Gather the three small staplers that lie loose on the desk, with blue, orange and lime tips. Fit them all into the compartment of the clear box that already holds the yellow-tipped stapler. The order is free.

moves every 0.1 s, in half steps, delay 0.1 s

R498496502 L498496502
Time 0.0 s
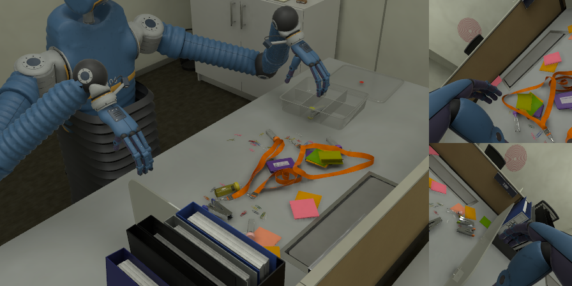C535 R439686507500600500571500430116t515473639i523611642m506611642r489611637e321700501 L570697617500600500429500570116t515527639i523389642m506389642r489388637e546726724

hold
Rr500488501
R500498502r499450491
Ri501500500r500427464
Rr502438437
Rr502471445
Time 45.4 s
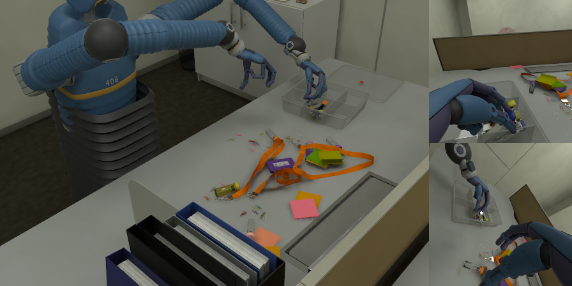C535 R530706641507600493600493507080t515494642i524589642m506589642r491531570e422622552 L587740675481576437412515545017t516473644i525439643m506443641r491465558e510664814

L489500492513502486500e511490488
L491500494508502491500
hold
hold
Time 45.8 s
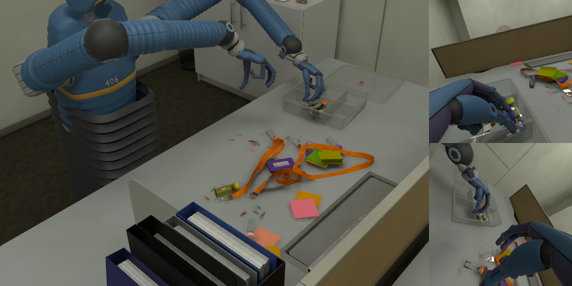C535 R530706641507600493600493507080t515494642i524589642m506589642r491531570e423622552 L586741674488582445414519548017t516473644i525439643m506443641r491465558e510660812

hold
L494498497t502487500i497512496m500503500
L494496497t501496500i499504499m500501500
Lt500501500i500499500m500499500
hold
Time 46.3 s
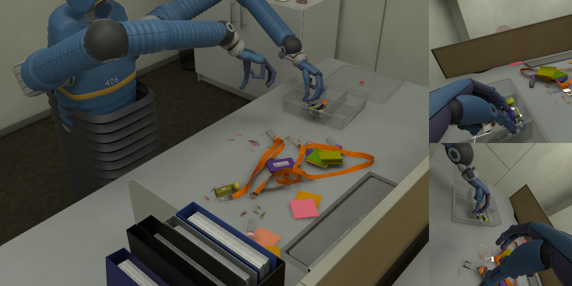C535 R530706641507600493600493507080t515494642i524589642m506589642r491531570e422622552 L586741674488583445414519548018t515474644i524439643m506443642r491465558e510660812

Lt500501500i500500499
Lt500501500i500500499m500498500
Lt500503500i500498500m500496500
L496494499t500509500i500494500m500493500r500502503
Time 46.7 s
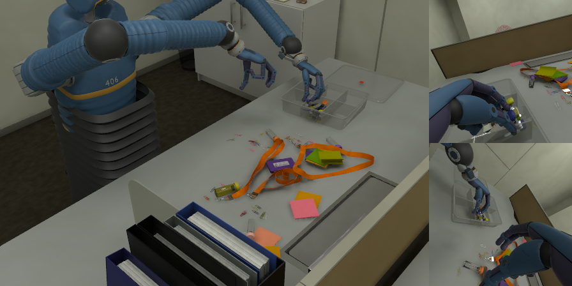C535 R530706641507600493600493507080t515494642i524589642m506589642r491531570e422622552 L586741674488583445414519548021t515475644i525437643m506442641r491465558e511660812

L496488499t500514500i499492500m500490501r500503507
L494478501t500513500i499491500m500488501r500504508
L489460504t500509499i499493499m500490500r500501507
L486444508i500497499m500495500r500501505
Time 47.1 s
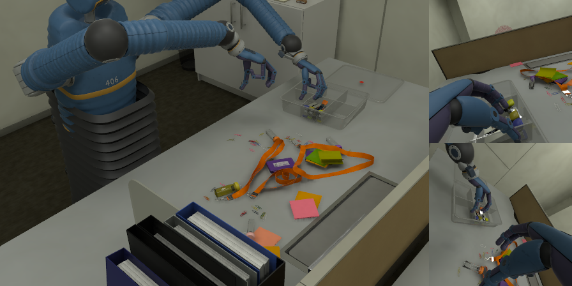C535 R530706641507600493600493507080t515494642i524589642m506589642r491531570e422622552 L586738674488583445414519548046t515489644i524427643m507429642r491468565e510659812

L484428509r500500504
L484422509
L484422509
L484430507
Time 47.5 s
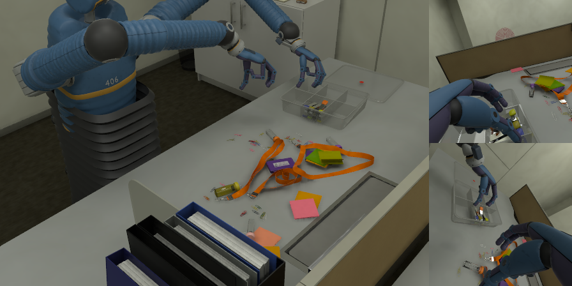C535 R530706641507600493600493507080t515494642i524589642m506589642r491531570e422622552 L583724676488583445414519548050t515491644i524426642m507426642r491469570e505652814

L489442506
L491458504
L493476503
hold
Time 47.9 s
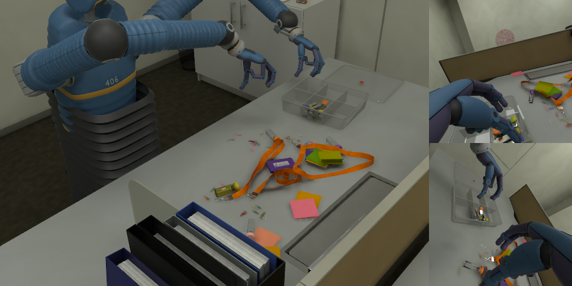C535 R530706641507600493600493507080t515494642i524589642m506589642r491531570e422622552 L582715677488583445414519548050t515491644i524426642m507426642r491469570e500648817

hold
hold
hold
hold
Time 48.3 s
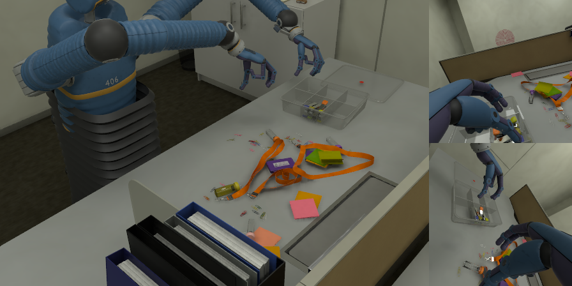C535 R530706641507600493600493507080t515494642i524589642m506589642r491531570e422622552 L581714678488583445414519548050t515491644i524426642m507426642r491469570e500647817

hold
hold
hold
hold
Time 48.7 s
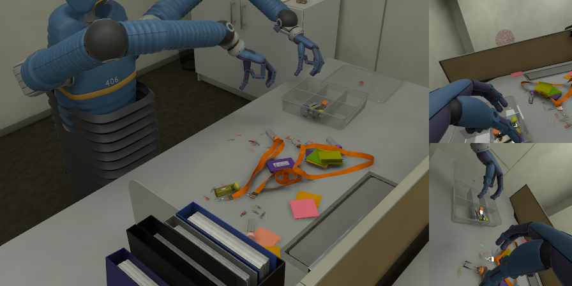C535 R530706641507600493600493507080t515494642i524589642m506589642r491531570e422622552 L581714678488583445414519548050t515491644i524426642m507426642r491469570e500647817

done
